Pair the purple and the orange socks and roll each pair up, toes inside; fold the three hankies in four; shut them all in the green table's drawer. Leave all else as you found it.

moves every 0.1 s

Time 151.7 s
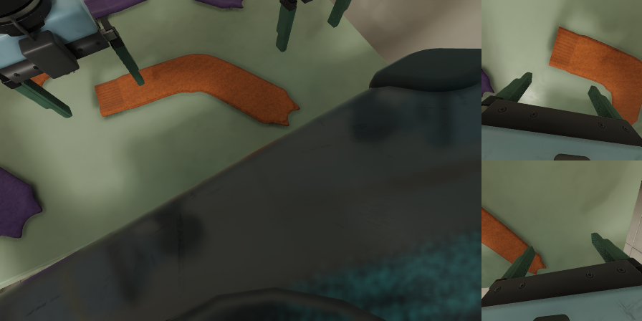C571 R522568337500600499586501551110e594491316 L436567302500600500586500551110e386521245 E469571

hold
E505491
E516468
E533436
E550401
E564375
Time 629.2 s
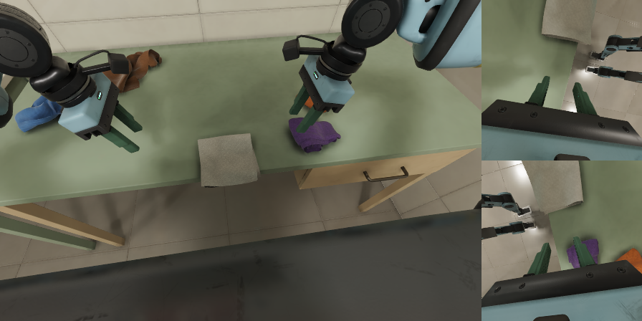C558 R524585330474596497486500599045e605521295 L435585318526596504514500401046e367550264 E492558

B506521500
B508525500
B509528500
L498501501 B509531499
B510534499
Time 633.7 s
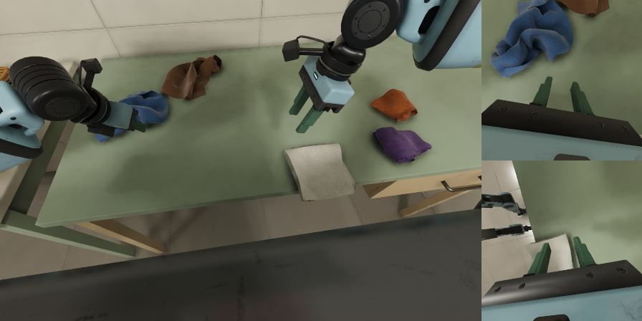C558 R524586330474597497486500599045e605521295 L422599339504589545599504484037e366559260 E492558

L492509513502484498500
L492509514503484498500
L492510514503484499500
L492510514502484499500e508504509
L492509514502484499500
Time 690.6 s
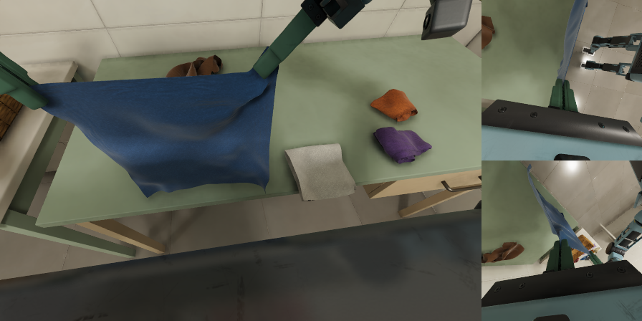C558 R498537307436576490472465410002e599532301 L430542299525597503514500401002e365533261 E492558

hold
B492500500
B478500500
B464500500
B460500500
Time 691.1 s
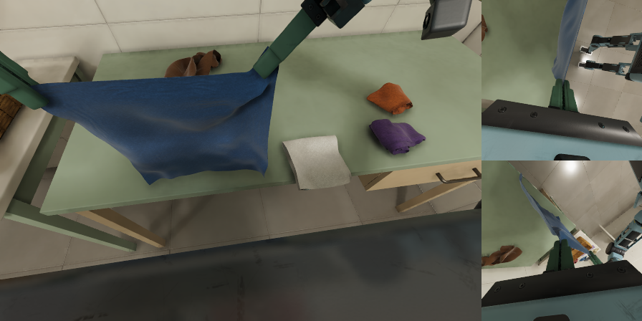C558 R498537307436576490473465410002e599532300 L430542299526597503514499401002e365533261 E492558

B465500500
B481500500
R500503506
hold
hold
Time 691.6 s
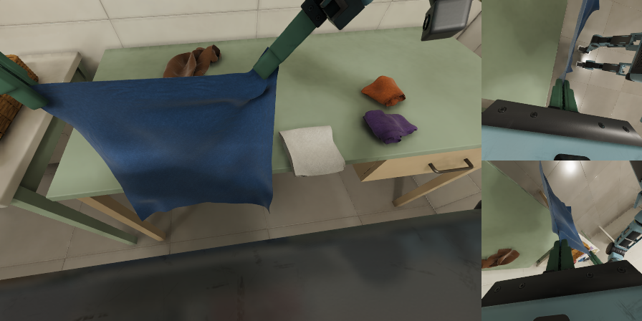C558 R498537307436576490472465410002e600532300 L430542299525597503514499401002e365533261 E492558

hold
hold
hold
hold
R500500500500500500500 L500500500
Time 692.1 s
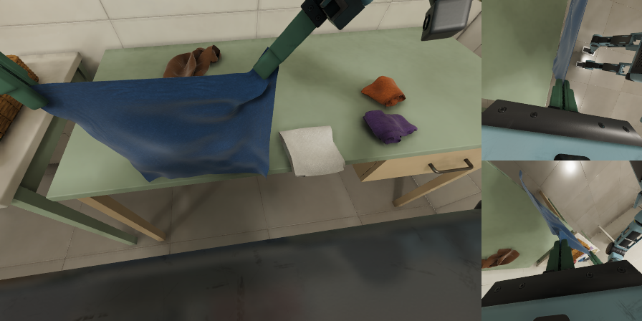C558 R498537307436576490472465410002e599532301 L430542299525597503514500401002e365533261 E492558

hold
hold
hold
hold
hold
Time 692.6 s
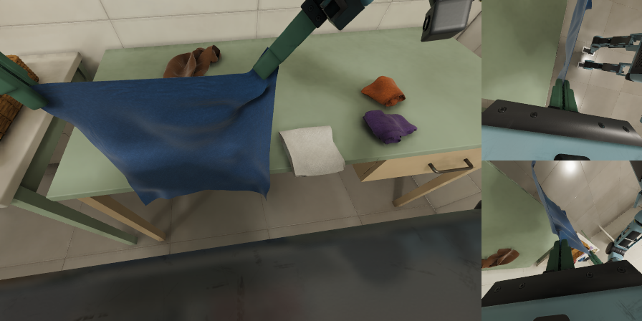C558 R498537307436576490472465410002e599532301 L430542299526597503514500401002e365533261 E492558

hold
hold
hold
hold
hold
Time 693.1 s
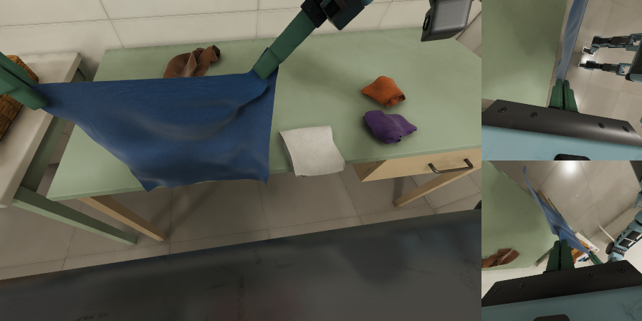C558 R498537307436576490472465410002e599532301 L430542299526597503514500401002e365533261 E492558

hold
hold
hold
hold
hold
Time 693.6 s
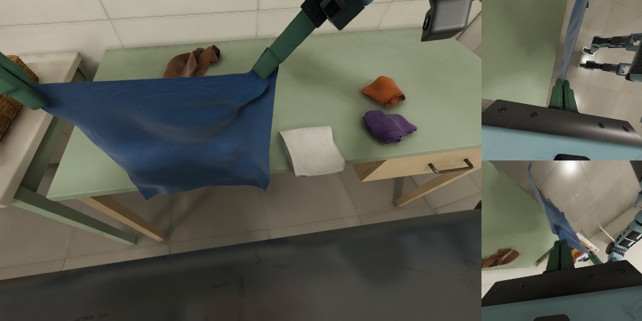C558 R498537307436576490472465410002e599532301 L430542299526597503514500401002e365533261 E492558

hold
hold
hold
hold
hold
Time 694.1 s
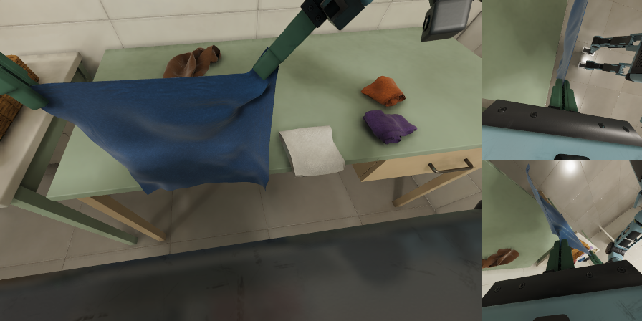C558 R498537307436576490472465410002e599532301 L430542299526597503514500401002e365533261 E492558

hold
hold
hold
hold
hold
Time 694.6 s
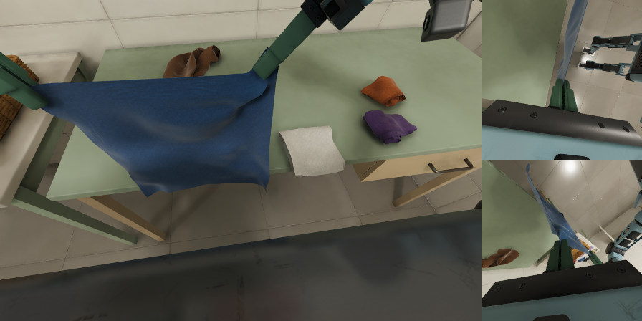C558 R498537307436576490472465410002e599532301 L430542299526597503514500401002e365533261 E492558

hold
hold
hold
R500508500500499500500 L500508500e496498494
R499516500501498500500 L500516500e493498490
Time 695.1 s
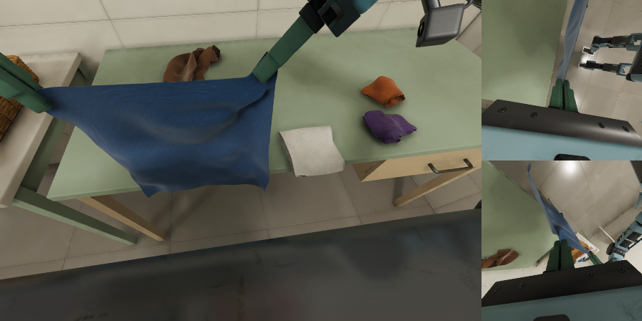C558 R498539307436576490473465410002e600533301 L430544299525597503514500401002e364533261 E492558

R498519500 L500519500
R498519500502499499500 L500519499
R499518500 L500519500
R500518500501499500500 L500519500
R500519500 L500520500
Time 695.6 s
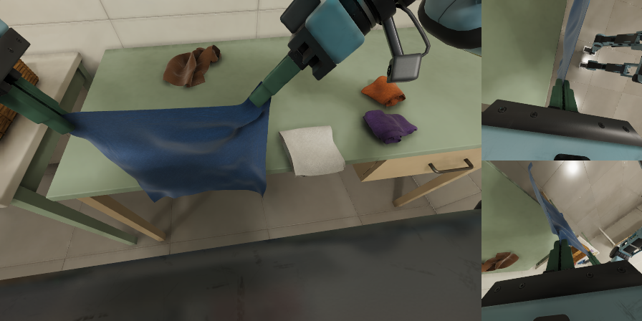C558 R497549307436577491475468409002e601538300 L430555299525597503514500401002e361537257 E492558

R500521500500500500500 L500521500
R500521501499501500500e506508496 L500521501
R500520501 L500520501
R500516501499501500500 L500516501
R499511502499502500500 L499511502
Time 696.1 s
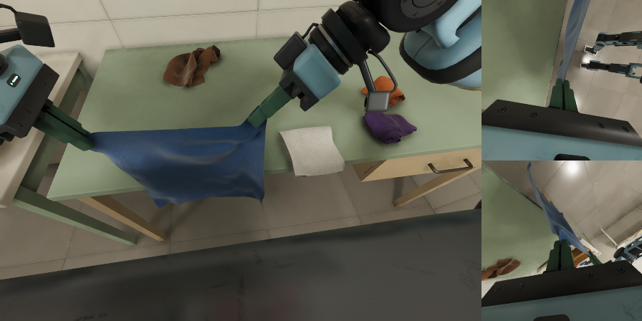C558 R497560308436576491473466410002e603543299 L430565299525597503514500401002e360542255 E492558

R499504506498503499500 L499505507
R498500511497504499500 L498501512
R497498518496504499500 L498498518
R497497522496504500500 L497497523
R496497524496505500500 L497497525
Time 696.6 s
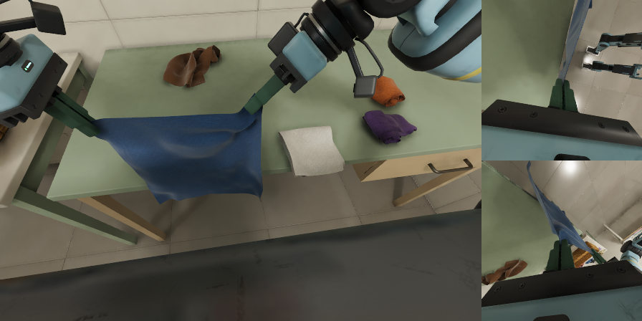C558 R496560316436577490466461414002e600544301 L429565308526597503514499401002e362543258 E492558

R496498525496505500500 L496498525
R496500524496505499500e491497506 L496500525501500500500e507497510
R496502523496505499500e492497505 L497502524
R496503523496506499500 L497504523
R496505523496506500500 L497506524
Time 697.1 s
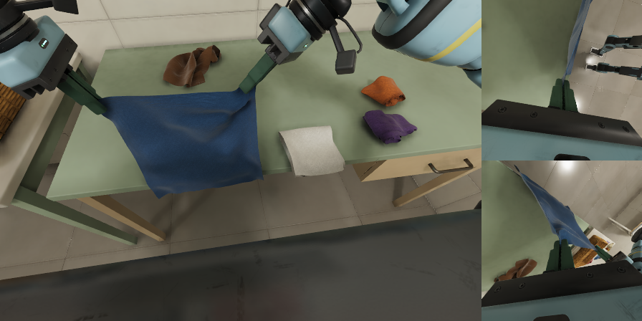C558 R494560329437577491457455421002e595543304 L427566321526597504514500401002e367542264 E492558

R496507523495506500500 L496508523
R496507521495506499500 L497508521
R497508519496506499500 L497509520
R497509518497505500500 L498509518
R498511517496505500500 L498511517
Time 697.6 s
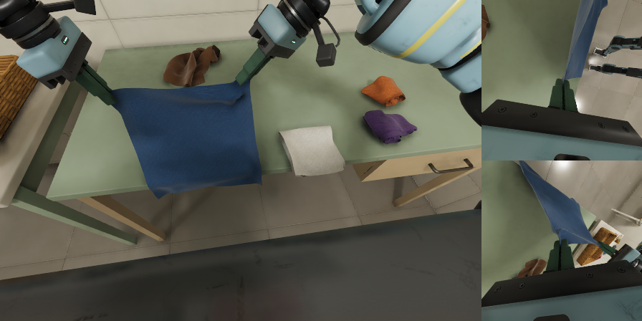C558 R492565340436576491450450430002e590545306 L426570332526597504514500401002e371543269 E492558

R497512516496505499500 L498513517
R497513515496505499500e492502503 L498514516
R497514515496505500500e494502502 L498514515
R498514514496505500500 L498514514
R498514514496505499500 L498514514
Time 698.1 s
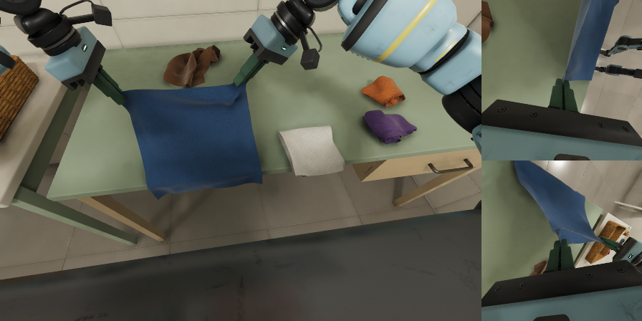C558 R491573347436577491443445439002e586547307 L424578340526597504514500401002e375546273 E492558

R497513514496505499500 L498514515
R497513514496505500500 L498515515
R497513514496506500500 L498514514
R498514514496506499500 L498514514
R497514513496505499500 L498514514
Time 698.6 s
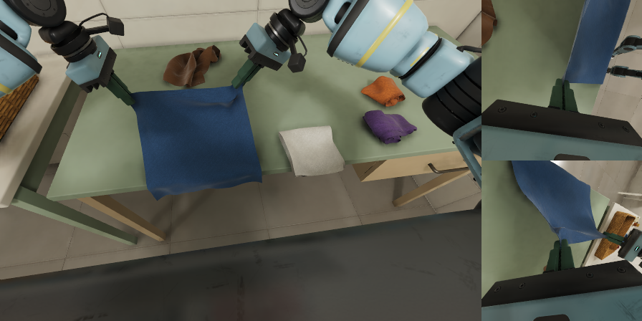C558 R489580355436577491437442449002e581550309 L423586348526597503514500401002e379549276 E492558

R497514513496505499500 L498514513
R498514513496505500500 L498514513
R498513512496505500500 L499514512
R499508508 L499509508
hold
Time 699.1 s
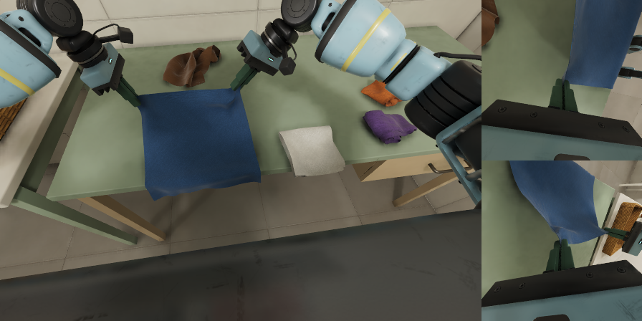C558 R488586360436576491433439457002e575552310 L423592353526597503514500401002e384551279 E492558

R500500500500501499500
hold
hold
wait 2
R500500502500501501500 L499500504501500500500
R499501504501501501500 L499501508502500500500
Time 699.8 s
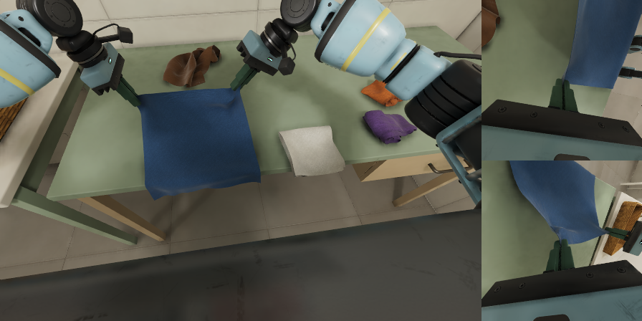C558 R488586361436577492433439458002e575552310 L422592354525597504514501401002e384551280 E492558

R499501506501502501500 L499501510503501500500
R499501506501502500500 L499501510503501501500
R499501505501502500500 L499500510503500501500
R498501505501502500500 L499501510503500500500
R498501505501502501500 L498501510503500500500
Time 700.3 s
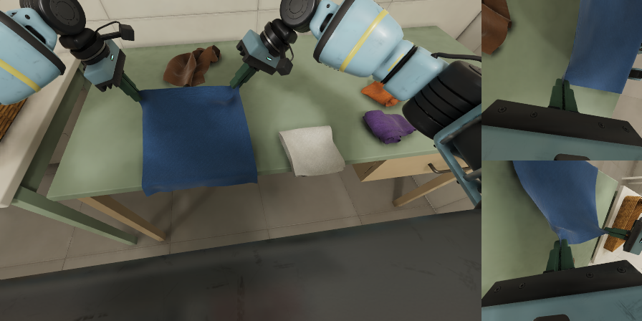C558 R488587363436576495432440458002e574552310 L422592359525597509514505401002e387550281 E492558

R499501505501502501500 L498501510503500500500e503496503
R499501505502502500500 L499500510503500501500
R499500505 L499500509503500501500
R499500503501501500500e500496501
L499500502
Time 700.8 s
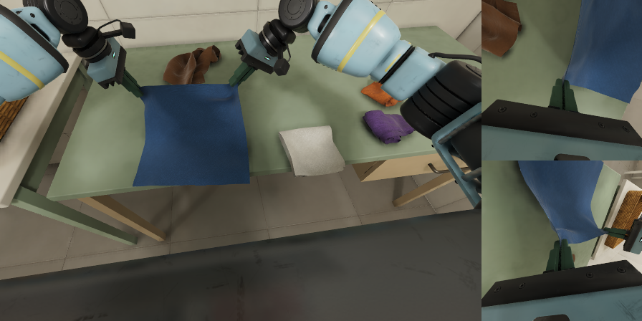C558 R487587366435576498431441459002e574552310 L421593364524596513514510402002e388549283 E492558

hold
hold
hold
hold
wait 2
R501501489505497502500 L501499493500502501500
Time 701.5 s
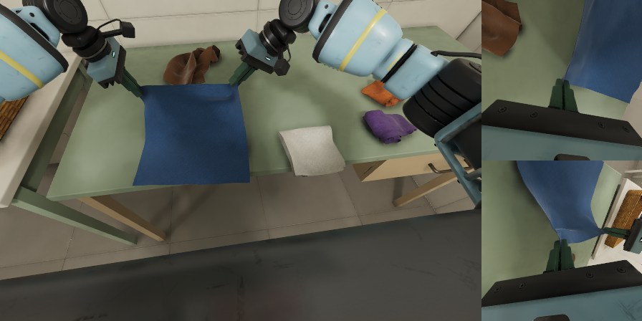C558 R487587366435576499431441459002e574552310 L421593364524596514514510402002e389549283 E492558

R502502479511494503500 L501498487501504502500
R504502475513493503500 L501498484502505502500
R503501475513492504500 L501498483501505502500
R501502478513492504500 L501499484501504502500
R501502480513492503500 L501499485502504502500
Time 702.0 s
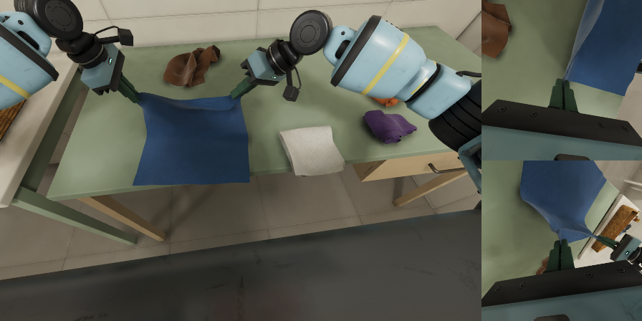C558 R488588354430571507441448438002e588557305 L421592356521597514506513401002e382550278 E492558

R501501482513493502500e517501492 L501500485504503501500
R501501483513494500500 L501500485505501500500
R501502485512495499500 L501500485506500500500
R501503487512495499500 L500501485507500500500
R501502488512494499500 L500501486507500500500
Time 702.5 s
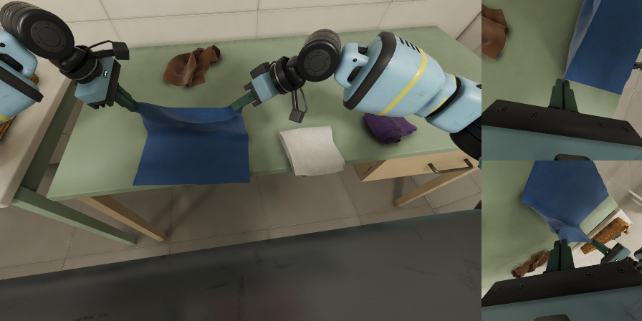C558 R489589345429568516449465422002e596557301 L422592348520595523504523403002e373553270 E492558

R501502488513494499500 L500501486507500500500
R501502487513495499500 L501502485507501500500e485500483
R501503488513495499500 L500502486507500500500
R501504488513494498500 L500502486507500500500
R501505487513494498500 L500503487507500500500
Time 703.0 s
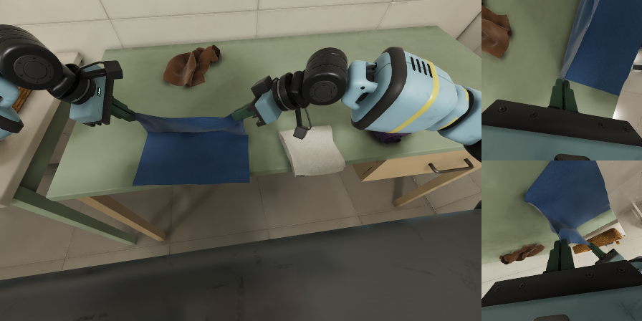C558 R489590339428565525457487411002e600558298 L422593340520591536504536407002e365554260 E492558

R501507487514494498500 L501505487507500500500
R501508487514495497500 L501506487508500501500
R501509488514495497500 L501508487508500501500
R501510488514494498500 L500508488507500500500
R501511487514494498500e506503494 L500509488507500500500
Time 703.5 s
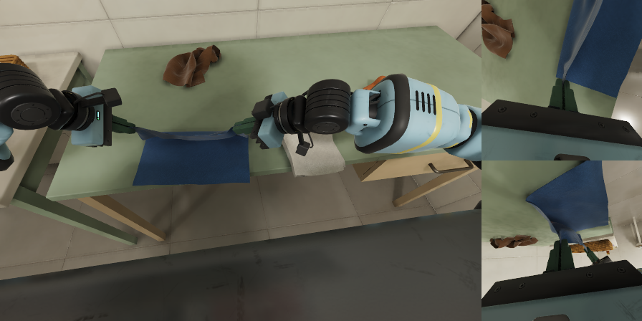C558 R490594331428561533467512406002e604562294 L422596334519586548503548412002e360556251 E492558

R500511487514495497500e505498497 L500509487508500500500
R501511487514496498500e504501496 L500510486509500500500
R501512486513497499500e503505495 L500511486509500500500
R501512485513498499500 L501512486509500500500
R500512485513498498500 L501512486509500501500
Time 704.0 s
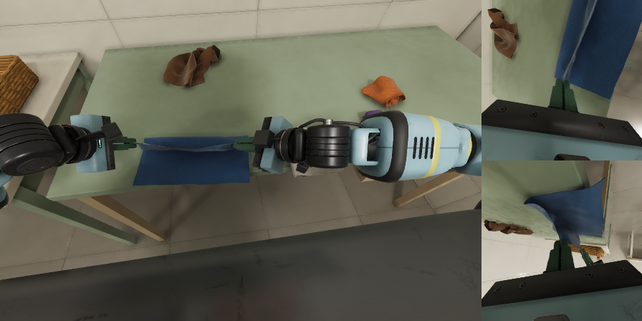C558 R490600324427555542474534410002e606564292 L423601327519578560503560420002e356559241 E492558

R501513486512498498500 L500512486510500501500
R500513488512498499500 L500511487510500500500
R500512489510499500500 L501511488508500500500
R500511489508500500500 L501510489507500500500
R501510491507501501500 L500510490506500500500
